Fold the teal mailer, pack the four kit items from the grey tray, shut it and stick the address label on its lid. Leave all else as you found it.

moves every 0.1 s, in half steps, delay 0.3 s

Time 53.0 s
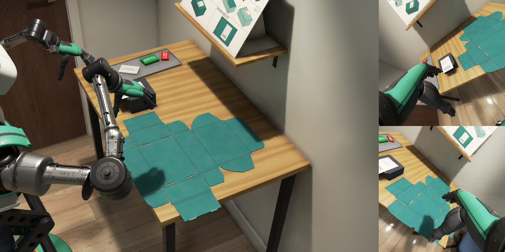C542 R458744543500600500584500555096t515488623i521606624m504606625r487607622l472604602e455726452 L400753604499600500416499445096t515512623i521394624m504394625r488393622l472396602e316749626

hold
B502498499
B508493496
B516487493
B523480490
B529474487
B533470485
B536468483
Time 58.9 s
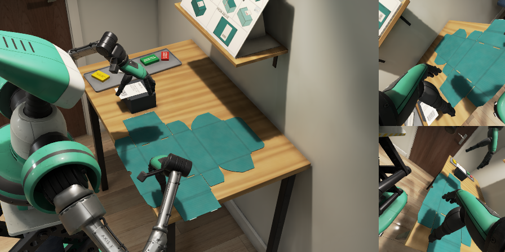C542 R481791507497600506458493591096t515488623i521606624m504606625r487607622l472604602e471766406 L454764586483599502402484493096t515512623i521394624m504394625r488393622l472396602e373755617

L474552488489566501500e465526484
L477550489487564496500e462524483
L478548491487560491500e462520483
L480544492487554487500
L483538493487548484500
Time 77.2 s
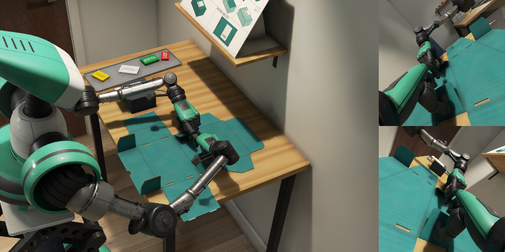C542 R515808555486594531460466585031t516515607i516579608m506544574r490540566l479539560e480776459 L503808578517594470454534582030t516484607i516421608m506456574r490460566l479461560e408778592

R500506500t500499501 Lt500501501
R500506500 Lt501502501
R500498500t501498501 L501500502
R503462496 L500464504e496490515
R506422490498500501500t501501499i500497499 L496424511t501499500i500503500
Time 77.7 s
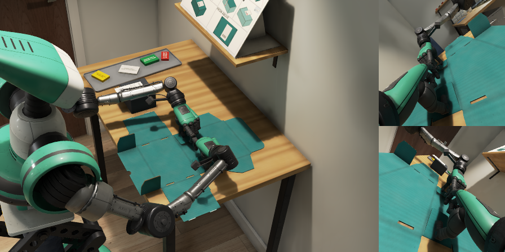C542 R515811555486594531460466585031t515516607i516579608m506544574r490540566l479539560e480777459 L503811578517594471454534582030t515484607i516421608m506456574r490460566l479461560e408778592

R513412473492500497500t501508499i501492499 L486410525506500504500t501492499i501508499
R519430461485498492500t501512499i501489500 L479428538515502508500t501488499i501511500
R520458461477498489500t500506500i500498500 L482458540522504513500t501492499i501505499
R520484468470496486500t500501499i500498499m500500499r500500499l500500499 L487484536529504517500t500499500i500505500
R519498470468496485500t500496500i501497500m500499500r500500499l500499500 L488498533531504518500t500502500i500503500
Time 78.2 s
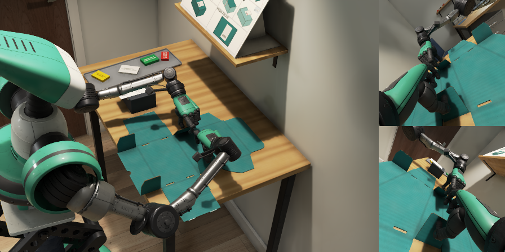C542 R517797551487595527460470586025t516519607i516574608m506544574r490540566l479539560e484772456 L501797582515595474454530583024t516480607i516427608m506456574r490460566l479461560e407773598

R520502472468496485500t500499500r499500500 L487500531530504516500
R512500480479498490500t500503500i500497500m500500501r500500501l500500501 L490500521521502510500t500497500i500501500
Rt501505500 Lt500499499i500502499
Rt501502500 L498500501t501496498i501504498m500500498r500500498l500500498
Rt500502499i501495499m500500499r500500498l500500499 Lt501500500i500501500m500500499r499500500l500500499
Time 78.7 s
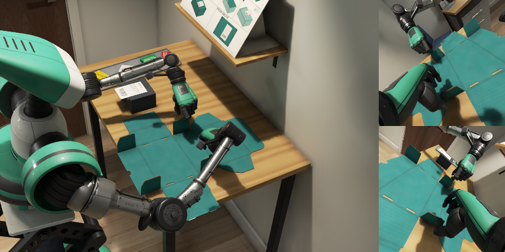C542 R523794542499600501455499589018t517522607i518567608m506543574r490540566l479539560e489764456 L497794592501600499455502589017t517477607i517433608m506456574r490460566l479461560e410765602

R500502500t500501500i500499500m500501500r500500499 L500502500t500497500i500502500m500500499r500500499
R498514501t500501500i500499500m500500499 L500514500t500499501i500499501m500500501r500500501l500500501
R498528501t500504499i500497499m500500498r500500499l501500499 L500528500t500498499i500502499r500499500l501500500
R498536501t500501500i500499500m500500501r500500501l501500501 L498534501t500499500i500499500r500500501l500500501
R500536500t500501500i500501500m500500501 L501534502
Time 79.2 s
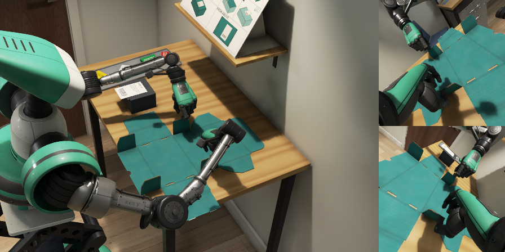C542 R523794541500600500455500589013t517527606i518565607m506544574r490540565l478539559e489765456 L497794592500600500455500589012t517473606i518436607m506457573r490460565l479461559e410766602

R499534498i500502501l500500501 L499534503
R497532499 L498532501
R499520498 L498520501
R500506500
L500500500
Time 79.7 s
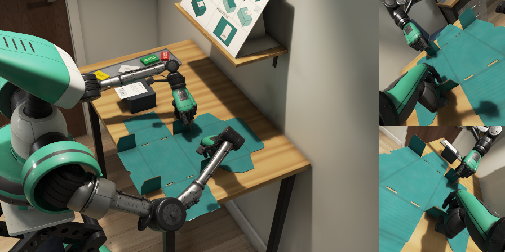C542 R522804541500600500455500589011t517529606i518565608m506544574r490540566l479539560e487768456 L496804593500600500455500589011t517471606i518435607m506457574r490460566l478461560e409769600

Rt500502500i500497500 Lt500498500i500502500
Rt500505500i500495500 Lt500495500i500504500
Ri500495500 Li500504500
Ri500495500 Li500505500
Rt500497500i500495500 Lt500503500i500505500
Ri501495500 Li500505500
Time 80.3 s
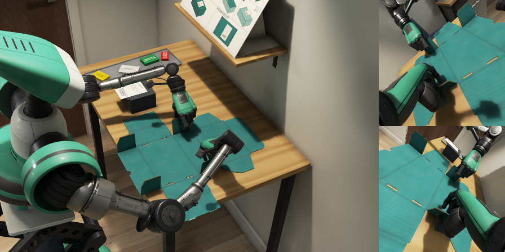C542 R522805541500600500455500589007t517531606i518562608m506544574r490540566l479539560e487768456 L496805593500600500455500589006t517469606i518437607m506457574r490460566l478461560e409769600

Ri501495500 Li500505500
Ri501495500 Li500505500
Rt500501500i500499499 Li500505500
Rt500504499i500497498m500500499r500500499l500500499 Lt500499500i500501500
Rt500502500i500498500m500500501l500500499 Lt501495499i501503498m500500499r500500498l501500499
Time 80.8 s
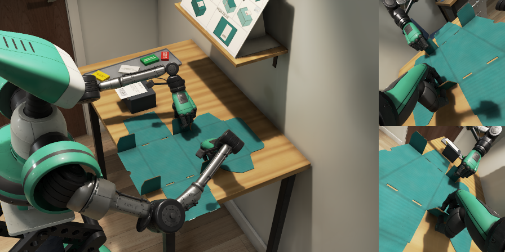C542 R522805541500600500455500589005t517529606i519555608m506544574r490540566l479539560e487768456 L496805593500600500455500589005t517471606i519444608m506457574r490460567l478461560e409769600

Rt500505500m500500501l501500500 Lt500495500i500502500m500500501r500500499l501500500
Rt500502499i500499499m499500500 Lt500495500m500500501
Rt501506497i501496496m500500497r500500497l500501498 Lt500499499i500501499m500500501
R501500497t501508495i501493495l500500497 L501500497t501495497i501504497m500500497r500500498l500500498
R506500490t501508496i501495497m500500497r500500497l501500497e504494491 L508500485t501492495i502507495r500500497
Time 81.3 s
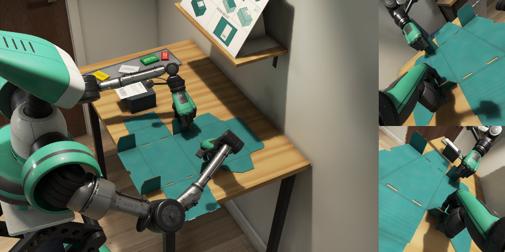C542 R522805541500600500455500589000t517532607i519552608m506543574r490540566l479539559e487768456 L496805593500600500455500589000t518467606i519448608m506457574r490460566l479461560e409769600

R511498481t501509496i501494498m500500497r500500497l501501498 L514500470m500500497r500500497l501500497
R514500475m500500497r500500497l501501498 L519500461t500490496i500507497m500500497r500500497
R515500472i501493497m500500497r500500497l500500498 L519500461m500500497r500500497l501499497
R515502472m500500497r500500497l500500498 L519500461m500500497r500500497
R513502473m500500497l500500498 L519502461t501490495m500500497r500500497l500500498
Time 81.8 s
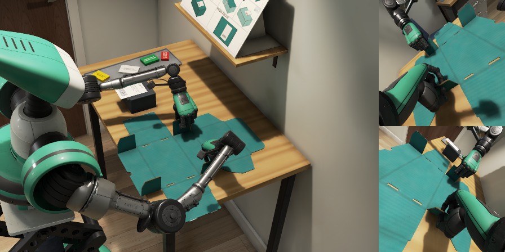C542 R524805539500600500455500589000t518534607i520549606m506543570r490541562l479540556e487767453 L498805589500600500455500589000t519466606i523451606m506456571r490459563l479461557e411769598

R514500475m500500497r500501497l500501498 L520502463r500499497l500500498
R512500476 L520502463
R508502485 L512502476m500500497r500499498l500499498
Rt500509495m500500497r499501498l500501499
Lt501489494m500500497r499499498
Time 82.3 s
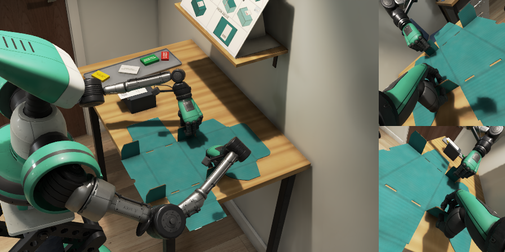C542 R528805531500600500455500589000t518534607i521548606m506545567r490541558l479541553e488767449 L503805580500600501455499589000t518466607i521452607m506454569r490459559l479460553e415769595

hold
Lm500500497l500499499
R498500505 L498502501
R495500516 L495502512
R491500522 L493502517
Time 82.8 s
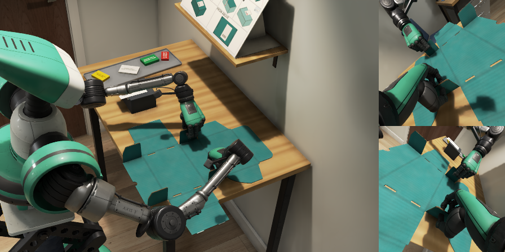C542 R529805530500600500455500589000t518534607i521548606m506546566r490542556l478542551e488767449 L504805578500600501455499589000t518466607i521452607m506452568r490458556l478459551e415770594

L496502513
R496502509
R498502505i500495495m500500498r500501500
hold
hold
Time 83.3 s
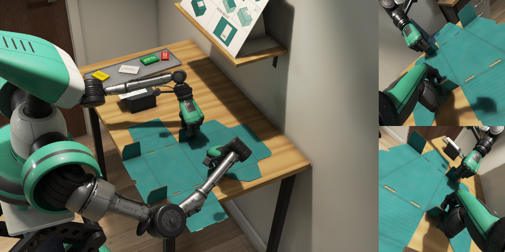C542 R528805532500600500455500589000t518534607i521548606m506547566r490542556l478542551e488767451 L503805580500600500455500589000t518466607i521452607m506452567r490458556l478458551e414769595

R496500504i500494496 L499502498
hold
R496500502 L497502499
R497500499t500505497i500497497m500499499 L496502502t501493497i500504497m500501499
Rt500501499i500499499m500499500 L496502502t500499500i500501500m500501500
Rt500499500i501500500m500500501 Lt500501500i500499500m500500501
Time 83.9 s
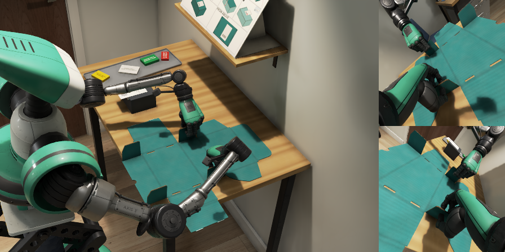C542 R527805533500600500455500589000t518534607i520548606m506548566r490543556l478542551e488767451 L503805580500600500455500589000t518466607i521452607m506452567r490458556l478458551e414770595

Rt500498500i500501500m500501500 Lt500502500m500499500
R498502501500500500500t500497500i500502500m500500499 Lt500503500i500498500
Rt500497500i500503500m500500499 Lt500503500i500497501
Rt500493500i500511501m500499501r500499502l500499502 Lt499507500i499490501m500502502r500501502l500501501
Rt499490500i499516501m500497505r500497504l501498503 Lt499509500i498484501m500504505r500501504l500501503
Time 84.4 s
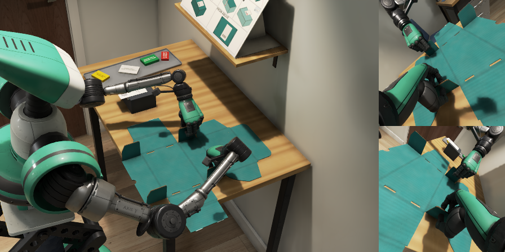C542 R527805532500600500455500589001t518532607i520549606m506548566r490543556l478542551e488767450 L503805581500600500455500589001t518468607i521451607m506451567r490458556l478458551e414770595

Rt499493500i498513501m500497506r501497505l501497504 Lt499506500i498486500l500501503
Rt499499500i498507501r500499506l501499505 Lt500501500i498492500m500503504r500501506l501501505
R502494499t499500500i498505501m500499504 L500494500t499501500i498495500m500501503
R501482497t500501500m500499503r500501504l500500503 L499478503t500500499m500501502r500501505l500500503
R501468497t500501500r500500502l500500502 L499464503t500499500r500500502l500500502
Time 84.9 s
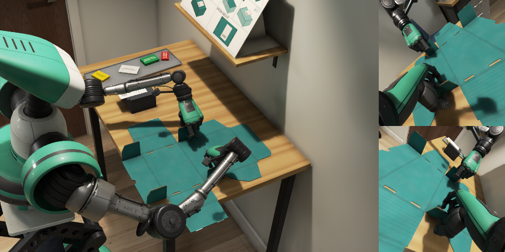C542 R527805532500600500455500589018t517522607i519565607m506545571r490540560l479539555e488767450 L503805581500600500455500589017t517477607i519435608m506455572r490459560l478460554e414770596

R501462497r500500502 L496460502t500499500r500500502
R501462497t499496500i499505500 L496458496497500499500t499504500i499495500
R501464493t499491501i499510500 L491456482495498498500t499509501i499490500l501500501
R501464475505502502500 L483456462491498496500
R501460444515504508500i499505500 L473456437485496492500
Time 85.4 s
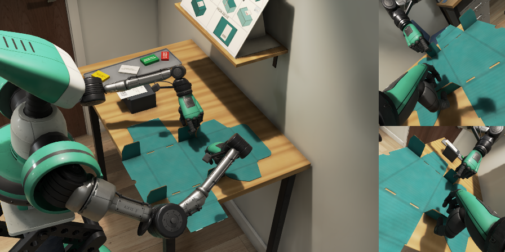C542 R527799532500600500455500589018t517524607i517569608m506544574r490540566l479539559e489765450 L502798581500600500454500589017t517476607i517431608m506456574r490460566l478460558e414768597

R495464420519504511500 L471462416485496492500l500501501e470526499
R484478410515504508500 L479478401491496496500
R471494412510502506500 L490494395498498501500
R461506414507500505500e462506407 L496504394504500503500
R458510416 L501510396506500504500
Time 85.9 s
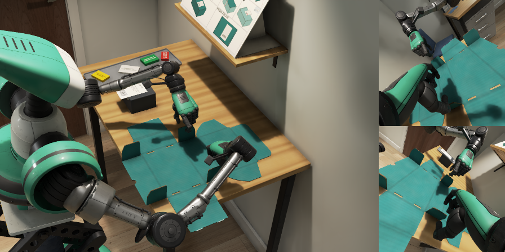C542 R526789517495599511458488590031t516515608i516579608m506544574r490540566l479539559e486766435 L497787563506599490452511587031t516485608i516421608m506456574r490460566l479461560e409773597

R457510414502500504500 L510514396507500505500
R458510416504500503500 L523516399510500506500
R457512414 L538518402512500505500
R460520420502500504500 L545526408512500505500
R464532433 L546534414513500507500
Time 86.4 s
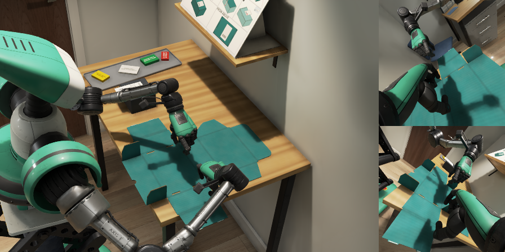C542 R516791497493599515459483589031t516515608i516579608m506544574r490540566l479539559e474766410 L498790538502600495451505587031t516485608i516421608m506456574r490460566l478461560e418775587

R473552451 L537550432512500505500
R487574475501498502500 L520574465
R496574493e487518502 L505582493
R499544503 L500550504
L499516503
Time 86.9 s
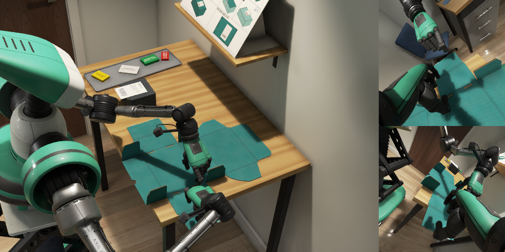C542 R507800480492598517459481589031t516515608i516579608m506544574r490540566l479539559e463762397 L508799517496600506452492587031t516485608i516421608m506456574r490460566l478461560e429772572

hold
hold
L500498500
R500500500
R500508500 L500508500
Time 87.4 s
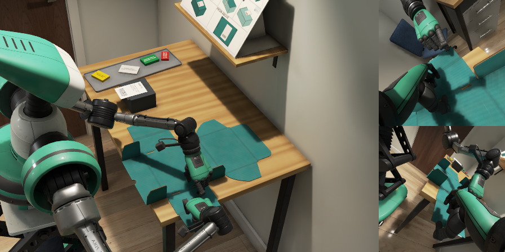C542 R507808480492598517458481589031t516515608i516579608m506544574r490540566l479539559e462763397 L508809516496600506452493587031t516485608i516421608m506456574r490460566l478461560e428774572

R500516500 L499518498
R498522501 L501526497
R500524500 L501526497
R500524500 L501526497
R500522500 L499524498
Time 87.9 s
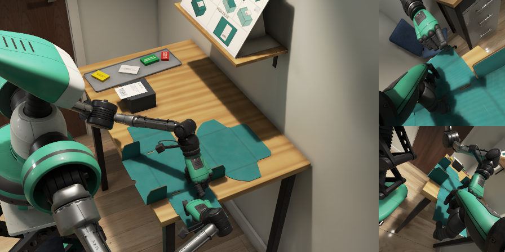C542 R507811480492598517458481589031t516515608i516579608m506544574r490540566l479539559e462764398 L509812516496600506452493587031t516485608i516421608m506456574r490460566l478461560e427775571

R500514500 L498520501
R500506500 Li499498502
Li499498503
Li499497504
hold
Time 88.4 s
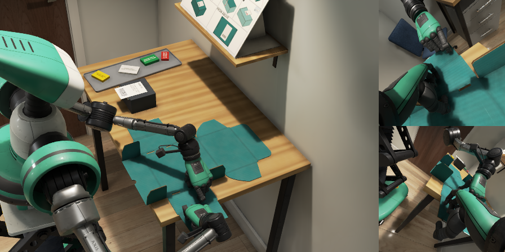C542 R507815480492598517458481589031t516515608i516579608m506544574r490540566l479539559e462766399 L509815515498600505451495587030t516485607i516423606m506456574r490460566l478461560e427776570

hold
L497516504i499496505
R504498500 Li499495505
hold
Li499494505
Li499493505
Li498493505
R501500502 Li498492505
R497500508
R494500514 L499520503i498491505
R494502514
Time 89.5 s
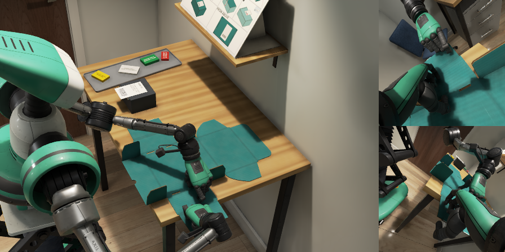C542 R507815480492598517458481589031t516515608i516579608m506544574r490540566l479539559e462766399 L509815515498600504451495587030t516485608i516423607m506456574r490460566l478461560e426776570

R494502514 Li498490505
R495502516
R493498517497500499500 L497520504i498489505
R494492514491500496500 Li498487505
R498486510488500495500t498503499
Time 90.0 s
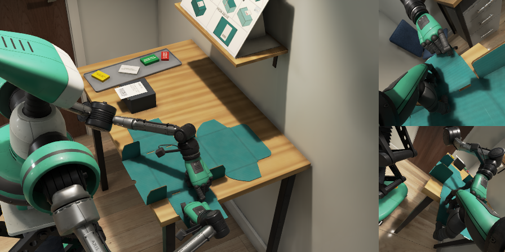C542 R506815483492598517458481589033t516513608i516579608m506544574r490540566l479539559e462767400 L509814515498600504452496587030t516485608i516424607m506456574r490460566l478461560e426776570

R499482507t497504498 Li498486505
R499478507496500497500 Li498485505
R497474508494498496500t497505498
R496468511492498497500 Li497484505
R493464517495500498500t497505498
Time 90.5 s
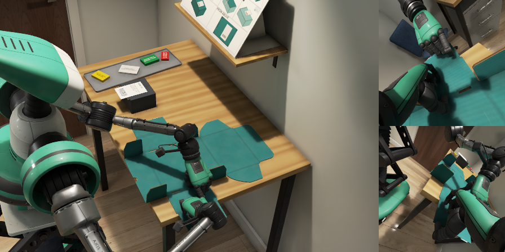C542 R505812484495599511458488590034t517513608i516579608m506544574r490540566l479539559e463765399 L509814516498600504451495587030t516485608i516424608m506456574r490460566l478461560e426776571

R491464522 Li497483504
R489466528t497505497
R487472531t497506497
R484478535 Li497483504
R483484538
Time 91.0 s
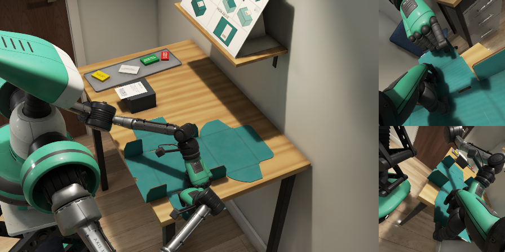C542 R504803487498600506458494591033t516514608i516579608m506544574r490540566l479539559e466763400 L509814516498600504451495587030t516485608i516423608m506456574r490460566l478461560e426776571

R484492539t498502499
R487496536t499500500
R487502531t499499501 Li498484504
R491504522t499498501
R496506513t500498501
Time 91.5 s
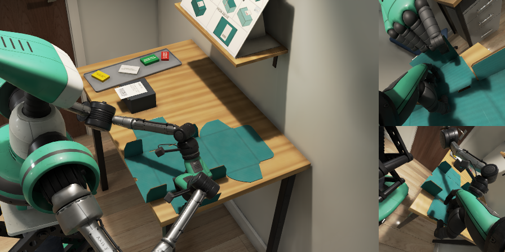C542 R499796495498600506458494590027t514519606i516579608m506544574r490540566l479539559e469765405 L509814516498600504451496587031t516485608i516421608m506456574r490460566l478461560e426776571

R503510501t500499501 Li498485504
R515516477
R524520459t501499501
R528522450
R524518459 Li498486504
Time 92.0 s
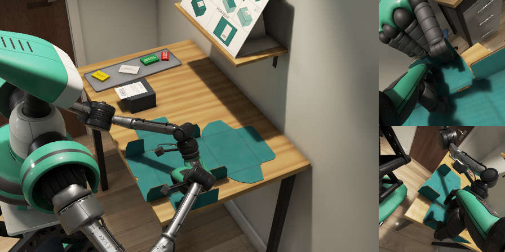C542 R498796497498600506458493590030t515517607i516579608m506544574r490540566l479539559e470766405 L509814516499600503451497587032t516485608i516420608m506456574r490460566l478461560e426776571

R516510478t500499501 Li498486504
Li498487504
Rt500500499
Rt500500499
hold
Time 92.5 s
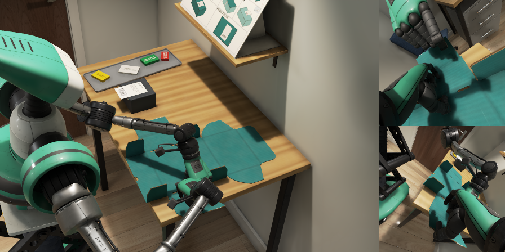C542 R503799489497600507458493590032t515515608i516579608m506544574r490540566l479539559e467763401 L509814516498600504451496587031t516485608i516420608m506456574r490460566l478461560e426776571

hold
R504504498
Li498488504
R504504498
R504502498
hold
R504498498 L499520498
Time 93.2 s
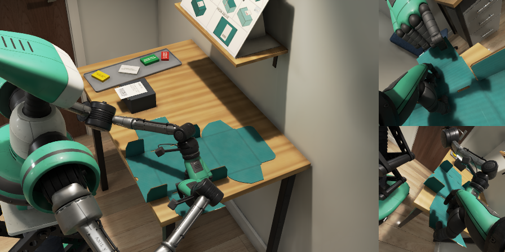C542 R503799489497600507458493590032t516515607i516579608m506544574r490540566l479539559e467763401 L509814516498600504451496587031t516485608i516420608m506456574r490460566l478461560e426776571

R512470483 L487490505504500503500
R520432468 L470452511500500500500
R521420487 L449426519494498496500i500496501
R514432524 L428422530487500493500i502509498
R513462565 L420436545486500494500i502512497
R515488596 L422448559489500496500i501509497
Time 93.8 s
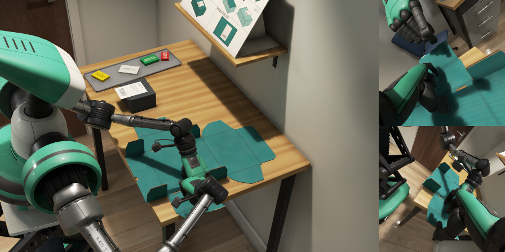C542 R506788485497600507458493590032t516515607i516579608m506544574r490540566l479539559e469759400 L503806518500600502451498587037t516485608i514409612m506456574r490460566l478461560e422778576

R513502610 L429460572
R509506612 L433468581
R491508607 L434472587
R469508603 L433474590
R454510599 L436478591
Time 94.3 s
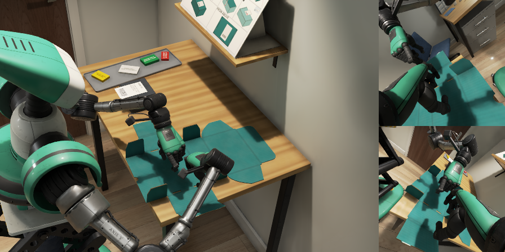C542 R509784509496600506458493590032t516515607i516579608m506544574r490540566l479539559e481766421 L484792533504600494451507587031t516485608i516421608m506456574r490460566l478461560e405780592

R449510599 L439482591
R448512598 L443490596499500503500
R448512598 L447496599
R448516598499500498500 L448500600
R451520599494500496500 L448500600
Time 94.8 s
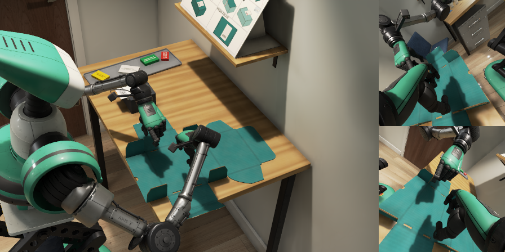C542 R499786536497600506458493590032t516515607i516579608m506544574r490540566l479539559e485770441 L468787557504600494451507587031t516485608i516421608m506456574r490460566l478461560e385776604

R451522599491500496500 L448506600
R448526598490500494500 L449512599498502501500
R449532595490500494500 L454532590495502498500
R453540589490500494500 L459554579494500496500
R468564561493500495500 L474580551495500498500
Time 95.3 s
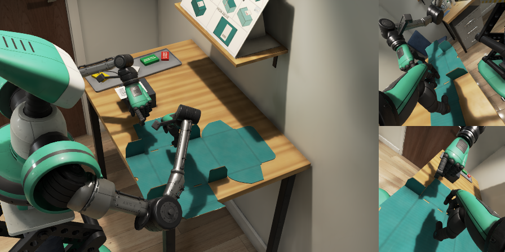C542 R486791562500600499457501590032t516515607i516579608m506544574r490540566l479539559e484770465 L454788583504600493451508587031t516485608i516421608m506456574r490460566l478461560e365768610

R487590527 L490596521
R499574503 L498572501
R503534496 L501530497
R501506497
hold
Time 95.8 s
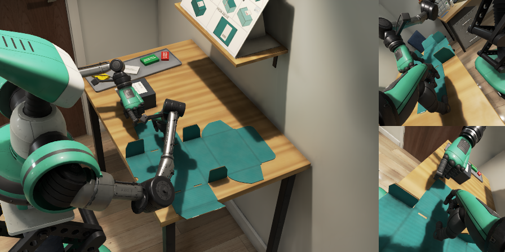C542 R479808575503600493457508590032t516515607i516579608m506544574r490540566l479539559e478772476 L448807594506599488452513587031t516485608i516421608m506456574r490460566l478461560e356770607

hold
hold
R500500500
R498498501
hold
hold
